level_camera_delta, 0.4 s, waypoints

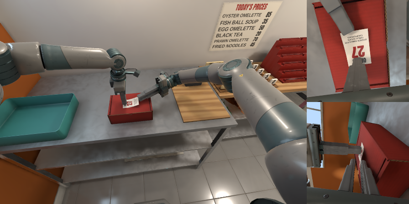R -73 505 520, -87 20 -44, 18 98 10, 14. L -160 518 499, -2 100 3, 13 3 -99, 0. Base. Head -7 46. Camera 1430, 0 72 69, 100 0 0

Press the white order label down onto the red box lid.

R545460509507517480500 L522490503500500496501 B500500500
